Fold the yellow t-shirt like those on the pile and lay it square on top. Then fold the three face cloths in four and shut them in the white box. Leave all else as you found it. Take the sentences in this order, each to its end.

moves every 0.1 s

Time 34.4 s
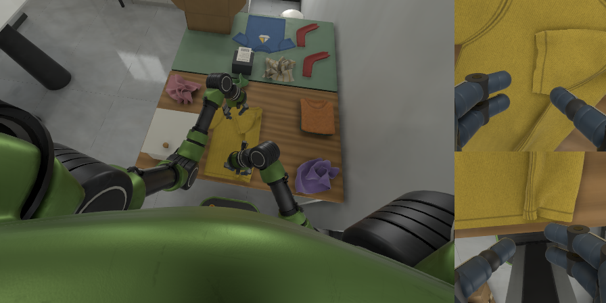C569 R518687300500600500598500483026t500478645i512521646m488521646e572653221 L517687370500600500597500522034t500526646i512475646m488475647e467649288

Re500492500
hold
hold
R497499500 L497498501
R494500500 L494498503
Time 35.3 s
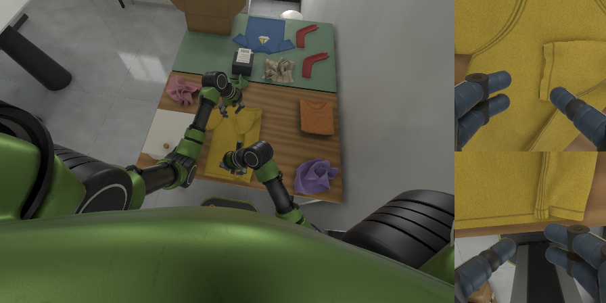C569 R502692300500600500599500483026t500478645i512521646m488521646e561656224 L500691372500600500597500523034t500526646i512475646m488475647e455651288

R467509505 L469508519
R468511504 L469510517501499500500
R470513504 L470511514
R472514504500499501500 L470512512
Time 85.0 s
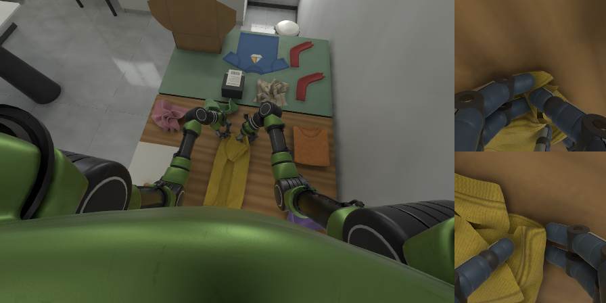C569 R526713348494600498595507530025t500478646i512520646m488519647e554648269 L500711357534593489570483570000t500506645i512496647m488495646e450652267

Rt500506500i500496500m500495500
Rt500506500i500496500m500495500
Rt500506500i500496500m500495500
Rt500506500i500496501m500494500
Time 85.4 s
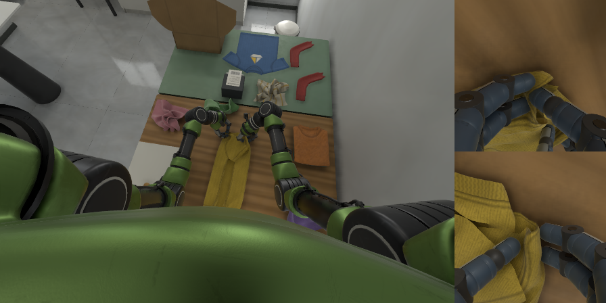C569 R524714350494600498595507530015t500483646i512516646m488514647e553649271 L498712359534593489570483570000t500506645i512496647m488495646e449653268

Rt500501500i500496501m500494500
Ri500495500m500494500
Ri500494500m500494500
Ri500494500m500494500
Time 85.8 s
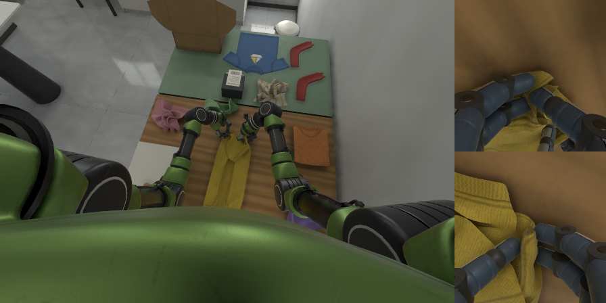C569 R526713349494600498595507530009t500483646i512511647m488508647e554648269 L500711357534593489570483570000t500506645i512496647m488495646e450652267

Ri500494500m500494500
Ri500494499m500493499
Ri500493499
Ri500494499
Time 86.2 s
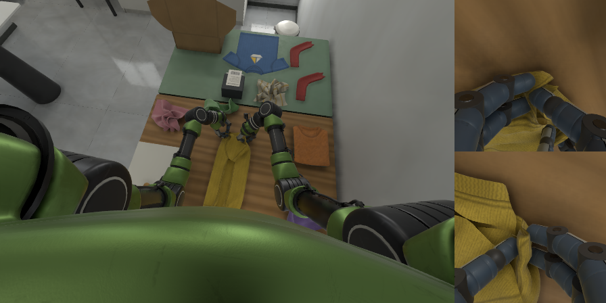C569 R526713349494600498595507530003t500483646i512504647m488502647e554648269 L500711357534593489570483570000t500506645i512496647m488495646e450652267

Rt500502499i500499499m500498499
Rt500514495i500492496m500490495
Rt500525487i500483490m500481489
Rt500532482i500477486m500475485
Rt500530482
Rt500529483
Rm500477486
hold
hold
hold
hold
hold
hold
Ri500479488
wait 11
R501499498 L500497499
R501496497500501499500 L500495498
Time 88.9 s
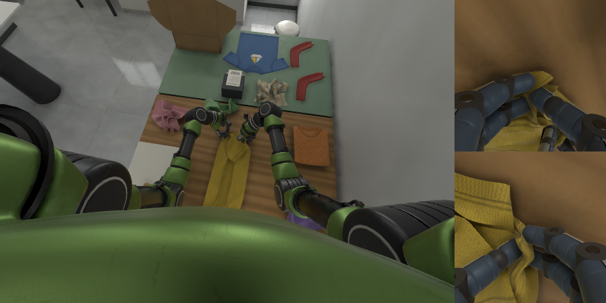C569 R526713348494600498595506530000t500487644i512502645m488500646e554648269 L500710357534593489570483570000t500506645i512496647m488495646e450652267

R502490496501501499500 L499490496501500502500
R502483495502502499500 L499485494502500503500
R502476493503502499500 L498479492503501504500
R502471492503502498500 L498474490503501504500
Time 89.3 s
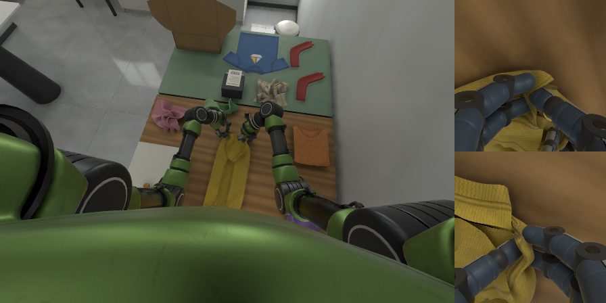C569 R527708347495600500596505528000t500487644i512502645m488500646e555649265 L499706355531595491570484569000t500506645i512496647m488495646e450653264

R503468491503502498500 L498471490503501504500
R503467492503503498500 L498470490503501505500
R503468492503503499500 L498470490503501505500
R503468492503503499500 L498471490503501505500
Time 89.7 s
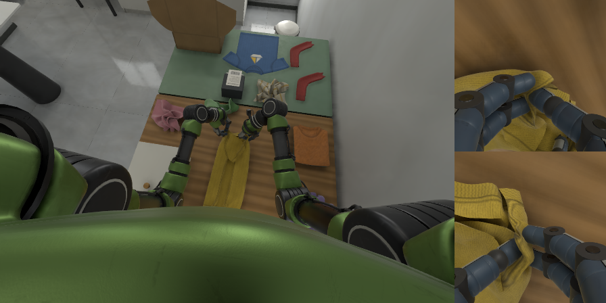C569 R528697344497600504597501525000t500487644i512502645m488500646e555651261 L498696353526596494572485567000t500506645i512496647m488495646e449653261

R503472492503502499500 L498474491502500504500
R502477493502502498500 L499479492502500503500
R501484495502501499500 L499485494
R501489497 L499490496501501502500
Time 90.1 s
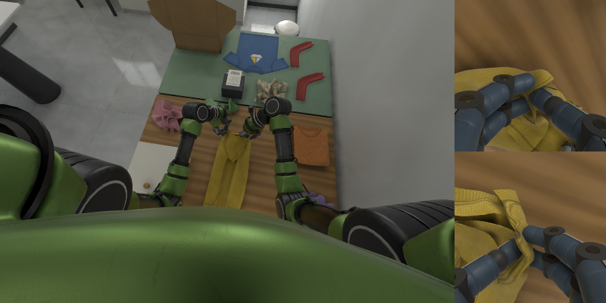C569 R528688342499600508597499523000t500487644i512502645m488500646e555651258 L498688350522598497573486567000t500506645i512496647m488495646e449653258

R501494498
hold
hold
hold
R500497498500501500500 L500497498
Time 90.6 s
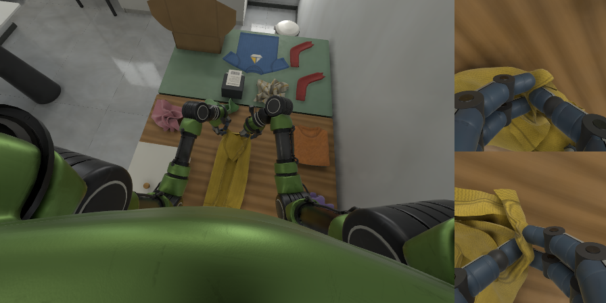C569 R529687342499600508597499523000t500487644i512502645m488500646e555651258 L497687350520598497574487566000t500506645i512496647m488495646e449653258

R499495497 L500495497
R499491495501502501500 L499491496500501500500
R499487494502502501500 L499486494
R499481492503503502500 L498481493501502500500
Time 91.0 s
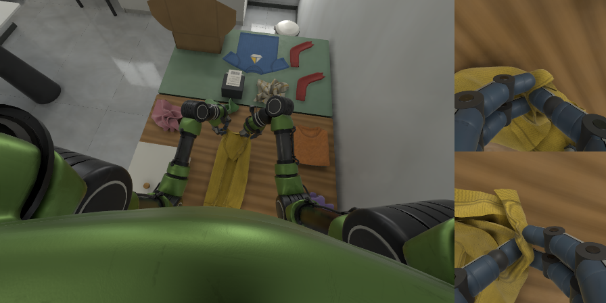C569 R528684341498600509598500521000t500487644i512502645m488500646e555651257 L497684349520598497574487566000t500506645i512496647m488495646e449653258

R499476490503503502500 L497477491501503500500
R499473489503504503500 L496474490501503500500
R498473489503504503500 L496473490500503500500
R497474489503505503500 L496473491500503500500
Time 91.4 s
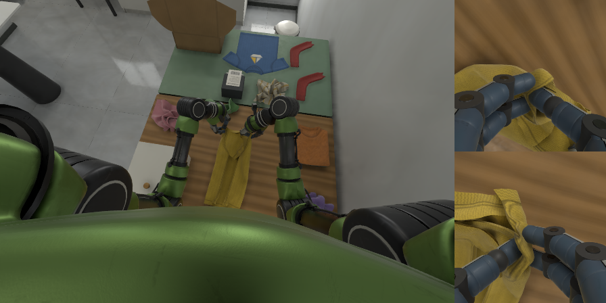C569 R528675338496599513599502517000t500487644i512502645m488499646e556652253 L496676346520598497577486563000t500506645i512496647m488495646e449653258

R497474490504504503500 L496473492500503500500
R497474490504504503500 L495473493501503500500
R497474490503504503500 L495474493501503500500
R496474490503505503500 L496474493500503500500
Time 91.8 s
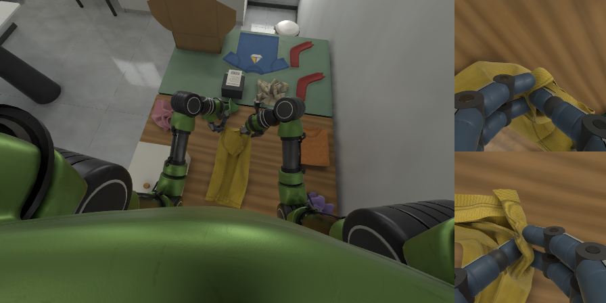C569 R527666335493598518599505512000t500487644i512502645m488499646e556652251 L494666343520598498579485560000t500506645i512496647m488495646e449653259

R496474491503505503500 L496474494500504500500
R496474492503504503500 L496474494
R496474493503504503500t500528484 L495474495501503499500
R495474493502504504500 L495474496501504498500
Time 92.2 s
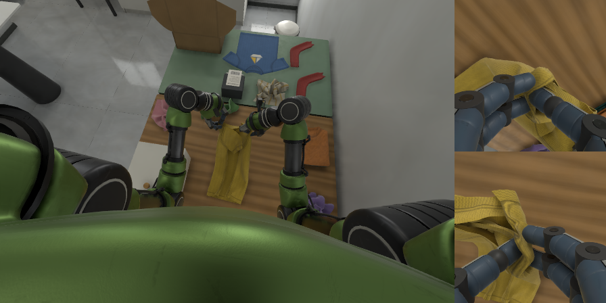C569 R525657332491597522599508506000t500487644i512502645m488499646e556652250 L493657342521598497581485557000t500506645i512496647m488495646e450653263

R495473493500504505500 L495474496502505498500
R494473494497504506500 L495473497503505497500
R494473494496503507500 L494473498503505496500
R493473493495503507500 L494473498503505496500
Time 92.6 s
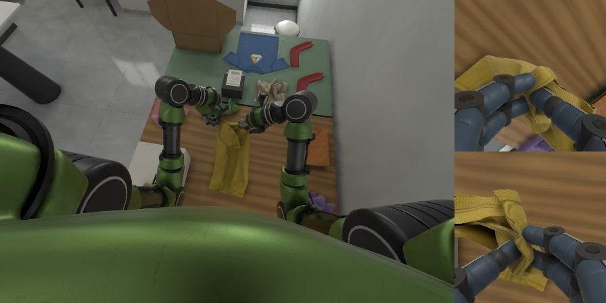C569 R523648330485597521599515501000t500487644i512502645m488499646e556652253 L491648341524597499583480551000t500506645i512496647m488495646e450652267

R492473493496503507500 L493473499503505496500
R490472493496504507500 L493473499503506496500
R490473493496504507500 L492473500503506496500
R489473493495503507500 L492473501504506496500
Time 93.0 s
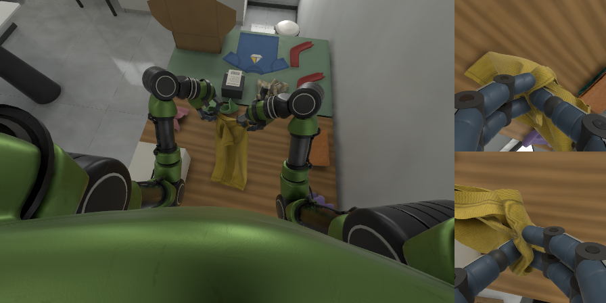C569 R520638328478596517597523496000t500487644i512502645m488499646e555651258 L489638341529596501586474544000t500506645i512496647m488495646e450652272

R489474493495503507500 L492474502504505496500
R488475493496503507500 L492475502504505495500
R488476494496503507500 L492477503503505495500
R488478494496503507500 L492478503503505496500
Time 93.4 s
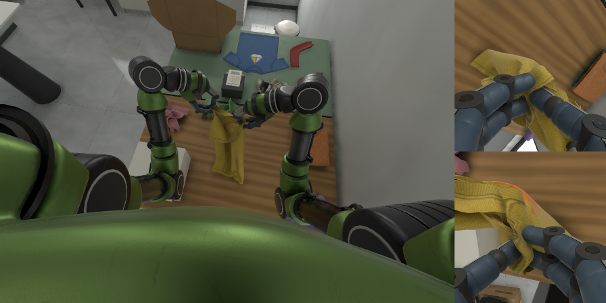C569 R515630326470595513595531491000t500487644i512501645m488499646e554650264 L486630342534594504586467538000t500506645i512496647m488495646e449650279

R488479495496503507500 L492479504503506496500
R487480495497503506500 L492480504505506496500
R486481495 L493480505506506497500
R485480495498501502500 L493481505507505498500
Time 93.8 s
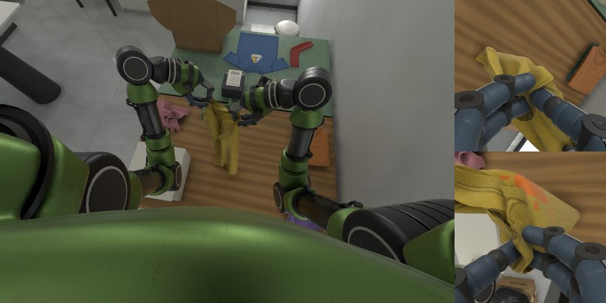C569 R511622324464593510592537486000t500487644i512501645m488499646e553648268 L483622344539592506587461530000t500506645i512496647m488495646e447649285

R484480495 L492480506507505498500
R483480495 L492481506508505497500
R482481495499501501500 L492481506508506497500
R481482495 L493483506508506497500
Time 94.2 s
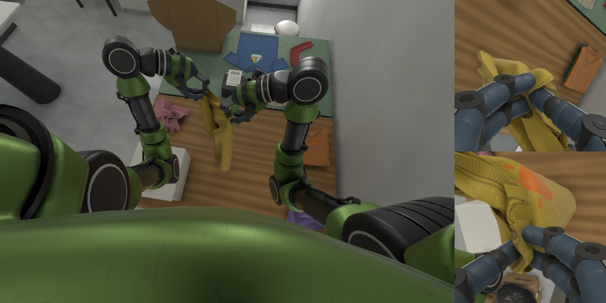C569 R505616323463593509591538485000t500487644i512501645m488499646e550646275 L481616347542590513587456520000t500506645i512496647m488495646e445647290

R481483495 L493483506507506497500
R480485495499501501500 L493485505507505497500
R480486496 L493486505508505498500
R480489497 L493489505508505498500
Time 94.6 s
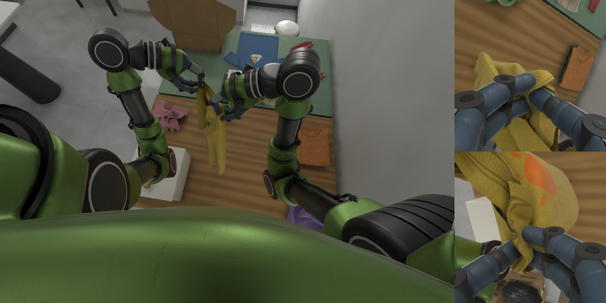C569 R496611323463592508591538484000t500487644i512501645m488499646e543644281 L476611350546587518587451510000t500506645i512496647m488495646e441646295

R480491497500501501500 L494492505508506498500
R481494496500502500500 L494495504507505498500
R482497496500503499500 L494497503506504498500
R482498497502505497500 L494498503505503498500
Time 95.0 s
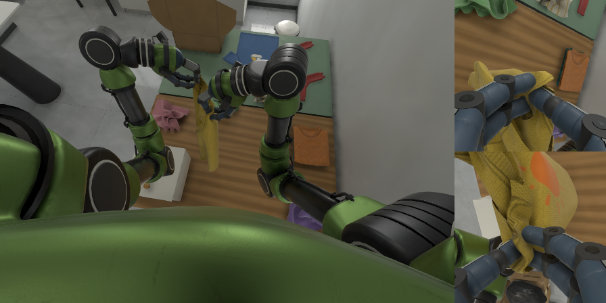C569 R489609323463593509591538482000t500487644i512501645m488499646e539643282 L474609352550584522586449501000t500506645i512496647m488495646e439645296

R482499497503506496500 L494499503504503499500
R481499497503507495500 L495499503504502499500
R481499497503507495500 L495500502504502499500
R482499498503507494500 L495500502504502499500
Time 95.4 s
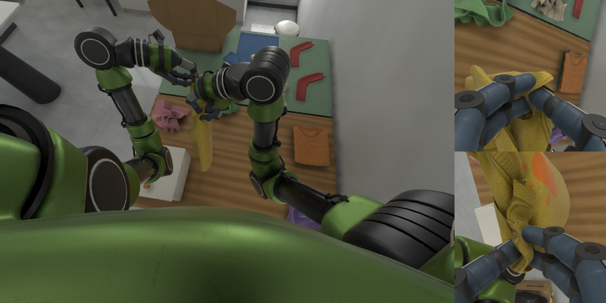C569 R482609322470594514591533476000t500487644i512501645m488499646e532642281 L472609354552582525585447496000t500506645i512496647m488495646e438646296

R482499498504507494500 L495500502504502499500
R482499498504507494500 L495499502504502499500
R482499498503508495500 L495499501504501499500
R482499499503508495500 L495499501504501499500
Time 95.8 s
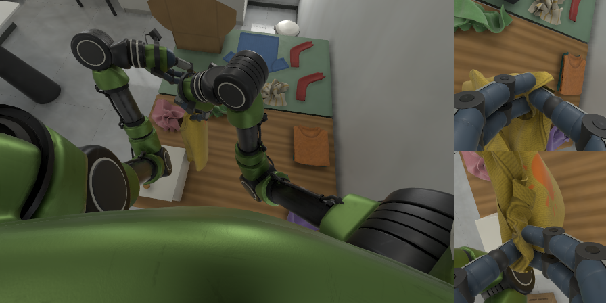C569 R476609322478595520591527469000t500487644i512501645m488499646e525640279 L470609355554580528584447491000t500506645i512496647m488495646e437646295

R482499499503507495500 L495500501504502500500
R482499499504507495500 L495500501504502500500
R482499499504507494500 L495499501504502499500
R483499500504507494500 L495499500504502499500
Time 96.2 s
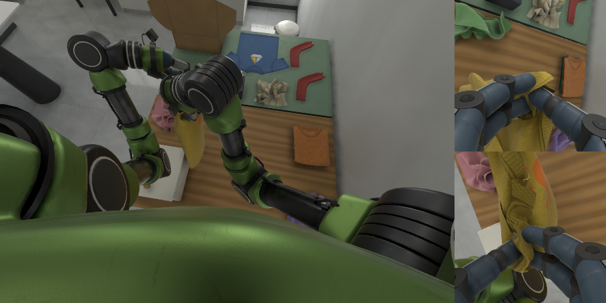C569 R469609323487596525590523462000t500487644i512501645m488499646e518638277 L467609356555578530583446487000t500506645i512496647m488495646e436646294

R483499500503507494500 L495499500504502499500
R483500500503508495500 L495500500504502499500
R483499500503507495500 L496500500504502499500
R485499500503506496500 L496500500504501500500
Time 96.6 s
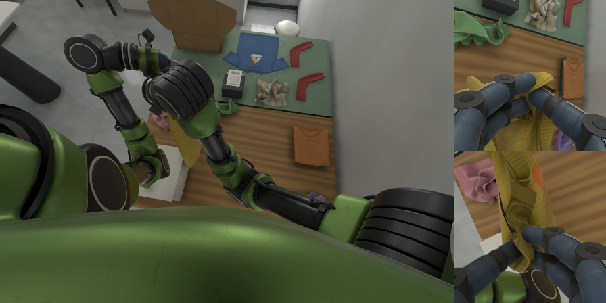C569 R463609324496596529587518454000t500487644i512501645m488499646e512636275 L465609357557576533582446482000t500506645i512496647m488495646e435646293

R489499499503505496500 L497499499503501500500
R493499499502504497500 L498499499
R496499499 L500499499501501500500
R498499499501501499500 L500499499
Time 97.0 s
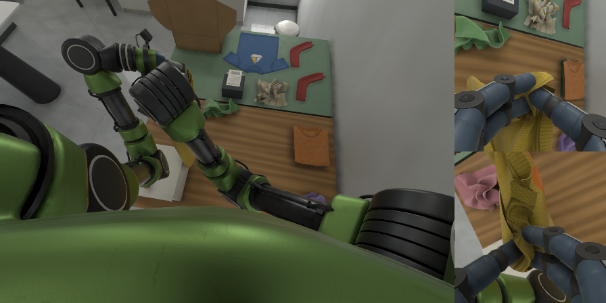C569 R460609324502595532586515451000t500487644i512501645m488499646e508634274 L464609357557575534582446480000t500506645i512496647m488495646e435646293

L501499499501500500500
hold
hold
hold
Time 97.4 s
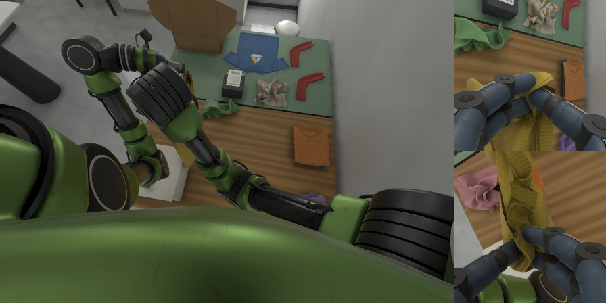C569 R459609324502595532586515450000t500487644i512501645m488499646e508634273 L464609357557574535582446480000t500506645i512496647m488495646e435647292

hold
L501499498
R502499498 L502499498
hold
